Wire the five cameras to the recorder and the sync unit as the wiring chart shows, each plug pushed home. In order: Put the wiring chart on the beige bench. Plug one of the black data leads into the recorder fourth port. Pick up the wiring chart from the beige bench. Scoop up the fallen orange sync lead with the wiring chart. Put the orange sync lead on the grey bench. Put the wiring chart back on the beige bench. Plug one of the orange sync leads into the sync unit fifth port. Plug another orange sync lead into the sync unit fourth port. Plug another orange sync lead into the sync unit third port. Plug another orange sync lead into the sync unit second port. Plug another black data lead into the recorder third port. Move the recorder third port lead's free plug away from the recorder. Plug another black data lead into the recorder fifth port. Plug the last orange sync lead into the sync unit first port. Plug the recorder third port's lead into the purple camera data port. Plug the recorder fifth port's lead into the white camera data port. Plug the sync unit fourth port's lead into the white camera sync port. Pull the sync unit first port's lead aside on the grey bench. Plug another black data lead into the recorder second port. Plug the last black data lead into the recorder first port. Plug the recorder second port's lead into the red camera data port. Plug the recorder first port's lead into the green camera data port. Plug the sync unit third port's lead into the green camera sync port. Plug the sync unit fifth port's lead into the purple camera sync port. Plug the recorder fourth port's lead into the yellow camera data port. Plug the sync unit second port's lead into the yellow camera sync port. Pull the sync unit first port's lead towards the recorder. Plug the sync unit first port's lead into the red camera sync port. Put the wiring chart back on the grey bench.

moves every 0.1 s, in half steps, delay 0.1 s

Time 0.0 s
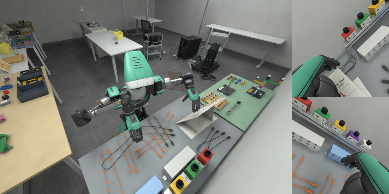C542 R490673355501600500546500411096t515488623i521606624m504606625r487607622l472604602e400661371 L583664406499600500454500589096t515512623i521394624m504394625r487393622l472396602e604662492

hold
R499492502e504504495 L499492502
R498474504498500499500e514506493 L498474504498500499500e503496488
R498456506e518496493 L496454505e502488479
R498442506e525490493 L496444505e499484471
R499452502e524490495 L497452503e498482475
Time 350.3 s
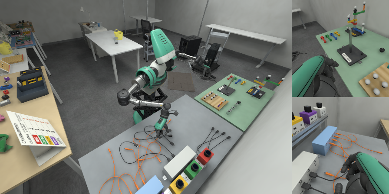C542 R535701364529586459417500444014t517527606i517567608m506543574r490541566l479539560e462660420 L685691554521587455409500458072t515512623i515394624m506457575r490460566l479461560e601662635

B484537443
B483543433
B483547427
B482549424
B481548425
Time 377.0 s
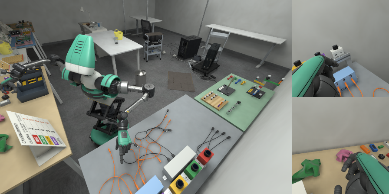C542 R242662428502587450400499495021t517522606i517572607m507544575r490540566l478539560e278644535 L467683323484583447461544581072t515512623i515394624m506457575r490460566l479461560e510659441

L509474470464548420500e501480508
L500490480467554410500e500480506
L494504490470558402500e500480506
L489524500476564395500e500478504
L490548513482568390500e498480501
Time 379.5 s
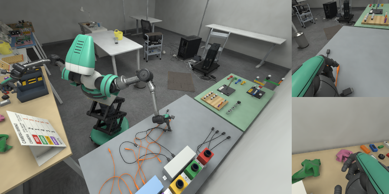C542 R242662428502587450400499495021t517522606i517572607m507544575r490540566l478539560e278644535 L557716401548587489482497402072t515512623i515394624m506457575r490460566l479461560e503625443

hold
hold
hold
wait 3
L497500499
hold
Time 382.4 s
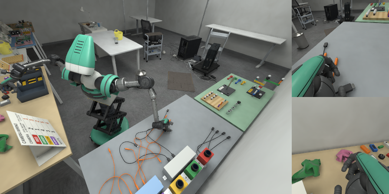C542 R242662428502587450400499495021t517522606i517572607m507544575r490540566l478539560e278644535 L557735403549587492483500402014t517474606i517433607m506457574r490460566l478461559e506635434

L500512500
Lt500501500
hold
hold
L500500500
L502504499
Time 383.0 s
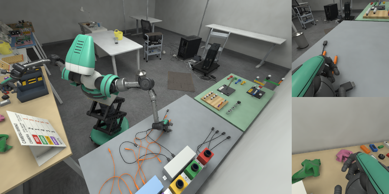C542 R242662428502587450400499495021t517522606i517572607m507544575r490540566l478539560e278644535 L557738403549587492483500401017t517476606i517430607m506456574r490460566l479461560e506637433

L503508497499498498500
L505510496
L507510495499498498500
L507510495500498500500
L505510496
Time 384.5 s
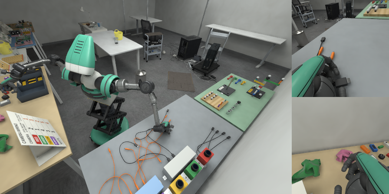C542 R242662428502587450400499495021t517522606i517572607m507544575r490540566l478539560e278644535 L560743401549587492485500401017t517476606i517430607m506456574r490460566l479461560e506642430

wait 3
L500500504
L499500509
L501498513
L501498513
L503498512
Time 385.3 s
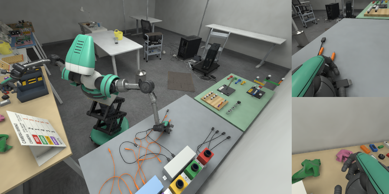C542 R242662428502587450400499495021t517522606i517572607m507544575r490540566l478539560e278644535 L560743403550586493485500401017t517476606i517430607m506456574r490460566l479461560e506641430

L503500512
L502502510
L500506506
L501510502
L500512500
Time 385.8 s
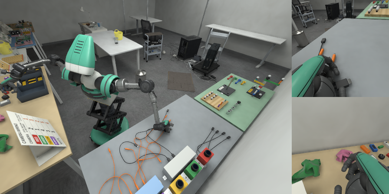C542 R242662428502587450400499495021t517522606i517572607m507544575r490540566l478539560e278644535 L560744405550586492485500401018t517476606i517430607m506456574r490460566l479461560e506640431

L500512500
L500510500
L500498500
hold
Lt499500501
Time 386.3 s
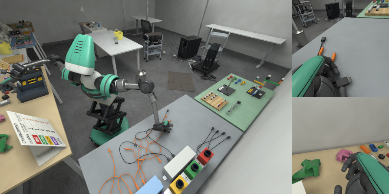C542 R242662428502587450400500495021t517522606i517572607m507544575r490540566l478539560e278644535 L560745405550586492485500401017t517476606i517430607m506456574r490460566l479461560e506641430

hold
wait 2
Lt500495500i500505500
hold
hold
Lt500498500i500505500
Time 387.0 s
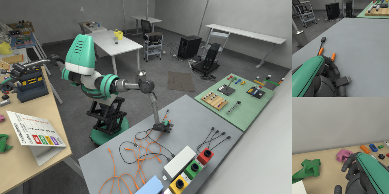C542 R242662428502587450400499495021t517522606i517572607m507544575r490540566l478539560e278644535 L560745405550586493485500401013t517472607i517433608m506456574r490460566l479461560e506641430

Li500505500
Lt500499500
Lt500497500i501505500
Li501505500
Lt500500499i500501499
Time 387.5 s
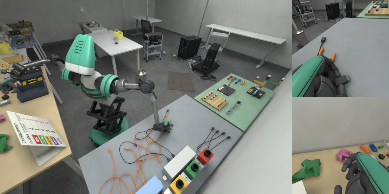C542 R242662428502587450400499495021t517522606i517572607m507544575r490540566l478539560e278644535 L560745405550586493485500401007t517470607i518438608m506456574r490460566l479461560e506641430

L500502500t500498498i500503497m500500499r500500499l500500499
Lt501495497i501505496m500500497r500500497l501500497
L500502500i501505498
L500502500m500500497r500500497
L501504502t500497499i501504499m500500497r500500497l501500497
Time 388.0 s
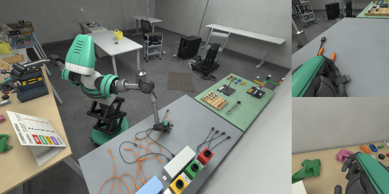C542 R242662428502587450400499495021t517522606i517572607m507544575r490540566l478539560e278644535 L560745405550586493485500401006t518468606i518439607m506456572r490460564l479461557e506641430

Lm500500497
Li501505498m500500497r500500497
L502502499t499496498i500506497m500500497r500500497l500500498
Lt499495498i500507497m500500497
Li501507497m500500497r500499497l500499498
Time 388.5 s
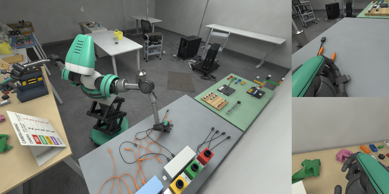C542 R242662428502587450400500495021t517522606i517572607m507544575r490540566l478539560e278644535 L560745405550586493485500401005t518468606i518439608m506456567r491460559l479461554e506641430

L500504500t500494498m500500497
Lt500494497m500499498l500499499
Lm500499498r499499499l500499499
Li501508496
hold
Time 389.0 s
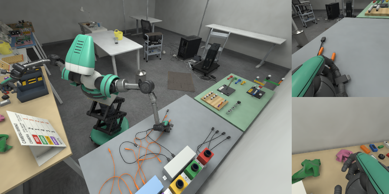C542 R242662428502587450400500495021t517522606i517572607m507544575r490540566l478539560e278644535 L560745405550586492485500401006t518468606i518439608m506455563r490459557l479459552e506641430

Lr500499499l500499499
L500498500t500493497i502509496
L500490500t500492496i502510495r500498499
L502476499t500491496
L501460502t500494497i501508496
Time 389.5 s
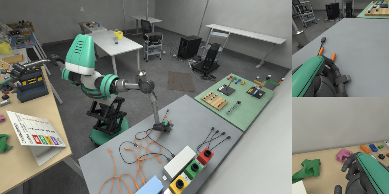C542 R242662428502587450400499495021t517522606i517572607m507544575r490540566l478539560e278644535 L560744405550586493485500401006t518468606i518439608m506455563r490457556l478458551e506641430

L501446502t500497499i501505498
L500436500t500497498
L500430500
L500436500
L500450500t500496498i500506497
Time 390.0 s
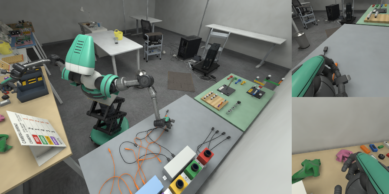C542 R242662428502587450400499495021t517522606i517572607m507544575r490540566l478539560e278644535 L560729405550586492485500401006t518468606i519439608m506455563r490457556l478458551e505632435

L500472500t500497498
hold
hold
hold
hold
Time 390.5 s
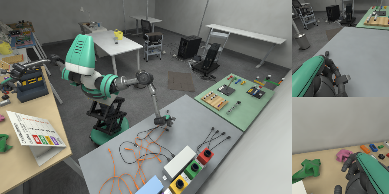C542 R242662428502587450400499495021t517522606i517572607m507544575r490540566l478539560e278644535 L560725405550586492485500401006t518468606i518439608m506455563r490457556l478458551e503628437

L490500480500504500500t500496498e503506501
L476500458498512501500i501506497e503510497
L459504437498520501500e502510490
L448506426500528500500e501510482
L437510418500530500500e503516477
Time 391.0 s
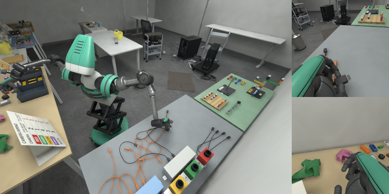C542 R242662428502587450400499495021t517522606i517572607m507544575r490540566l478539560e278644535 L554725396549586487476499403006t518468606i518439608m506455563r490457556l478458551e504629437

L431512414500530500500e504524472
L431514412500530500500e505532470
L434516409499530498500
L437516407499532498500
L443518405498532501500t501495498
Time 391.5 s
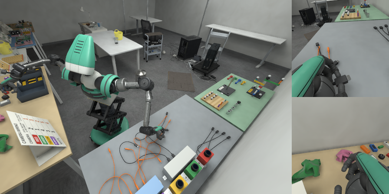C542 R242662428502587450400499495021t517522606i517572607m507544575r490540566l478539560e278643535 L538728374544586475451500413006t518468606i518439608m506455563r490457556l478458551e505636430

L452518401498532501500t501496498
L461520397500530500500t501494497i502507496
L477518399500530500500t501493497i502509496
L493516405500526500500t501492496i502510495
L506512422497516499500t501490495i501511494
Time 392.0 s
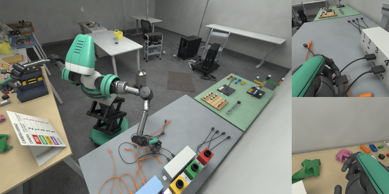C542 R242662428502587450400500495021t517522606i517572607m507544575r490540566l478539560e278643535 L528733349536587465430500428006t518468606i519439608m506455563r490457556l478458551e504650420

L512508441t501489494i502512493
L510504468497502499500
L506500489
Lt501490495i501511494
Lt501495497i500507496
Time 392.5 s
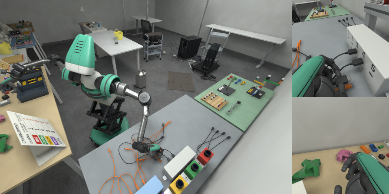C542 R242662428502587450400499495021t517522606i517572607m507544575r490540566l478539560e278643535 L530734339534586463427500432006t518468606i520439608m506455563r490457556l478458551e503660415

Lt501496498i500506497
hold
L501500497t500495497i501507497
L508498484500504500500t500494497
L517496467501506502500
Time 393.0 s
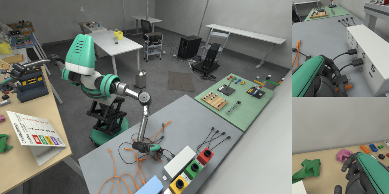C542 R242662428502587450400499495021t517522606i517572607m507544575r490540566l478539560e278643535 L530734338534586462427500432006t518468606i518439608m506455563r490457556l478458551e503660415

L522496458501508502500
L522498460500508500500
L519498468t501493497i502508496
L514498477
L508498488500500500500t501494497i501508496
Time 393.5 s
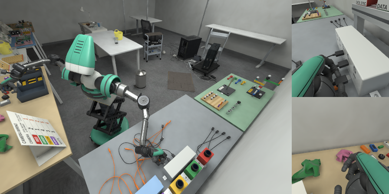C542 R242662428502587450400499495021t517522606i517572607m507544575r490540566l478539560e278643535 L535734329532586461423499436006t518468606i519439608m506455563r490457556l478458551e500666412

hold
hold
hold
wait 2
L499498498
hold
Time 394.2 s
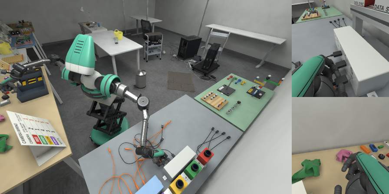C542 R242662428502587450400499495021t517522606i517572607m507544575r490540566l478539560e278643535 L535734328532586461423499436006t518468606i518439608m506455563r490457556l478458551e500667411

L501498497
L503498497
L502498495
L502500495
L505500496
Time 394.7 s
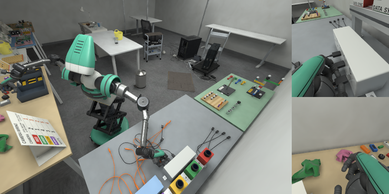C542 R242662428502587450400499495021t517522606i517572607m507544575r490540566l478539560e278643535 L536733327532586461423499436006t518468606i518439608m506455563r490457556l478458551e499668411

L505498496
Lt501492496i502509495
Lt501491495i502510494
Lt501489495i502512494
Lt501488494i502513493
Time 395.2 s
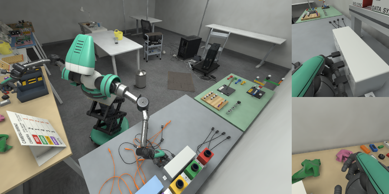C542 R242662428502587450400499495021t517522606i517572607m507544575r490540566l478539560e278643535 L536733327532586461423499436006t518468606i518439608m506455563r490457556l478458551e499669410

Lt502486493i503514492
Lt502481489i504519488
L504500498t503480488i505520487
L505500496t503479487i504522486
L506500493
L507500491
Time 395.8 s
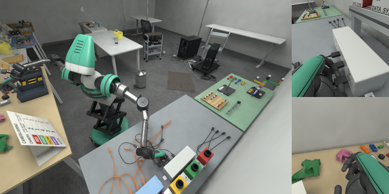C542 R242662428502587450400500495021t517522606i517572607m507544575r490540566l478539560e278643535 L536733327532586461423499436005t518467606i518439608m506455563r490457556l478458551e499669410

L508500488
L508500488
L509500485
L511500485
L510500483
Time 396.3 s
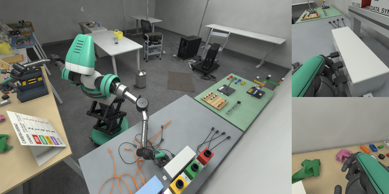C542 R242662428502586450400500495021t517522606i517572607m507544575r490540566l478539560e278643535 L537733326532586461423500436005t517467606i518439608m506455563r490457556l478458551e498670409

L509500485
L506500489
L506500489
L505500487
hold
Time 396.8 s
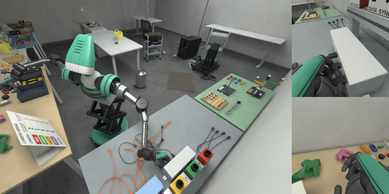C542 R242662428502586450400500495021t517522606i517572607m507544575r490540566l478539560e278643535 L538733325532586461423500436005t516467606i518438609m506455563r490457556l478458551e497671408

hold
L504500490504502494500t503483491i504519488
L502500490509502490500t501493497i501508496
L500500494510502487500t500501500i501500500
L496500495510500487500t501502500i500499500
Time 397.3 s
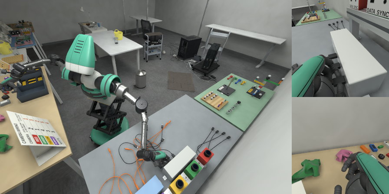C542 R242662428502586450400500495021t517522606i517572607m507544575r490540566l478539560e278643535 L539733325535586464423504436005t515466606i518438609m506455563r490457556l478458551e496673407

L494498500507500491500t501503501i500499500
L493492503t500503500i499499499
L491480510t500505500i500496498m500500501r500501501l500500501
L489464515m500501505r500502504l500501503
L484448524t501503501i500498499m500501506r500501503l501503504
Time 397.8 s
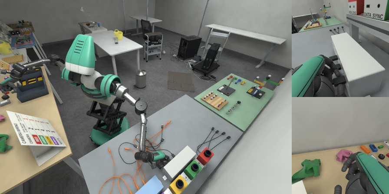C542 R242662428502587450400499495021t517522606i517572607m507544575r490540566l478539560e278643535 L538732325540586467423512437010t516470606i517434609m506455563r490457556l478458551e495673407

L480436530m500500506r500502506l500501504
L473424539497500503500i500501500m500500506r500500504l500501502
L467412546495500509500m500500505r500500504l500500502
L460410556494500511500m500501504r500500503
L456416562494498511500l501500502e520414559
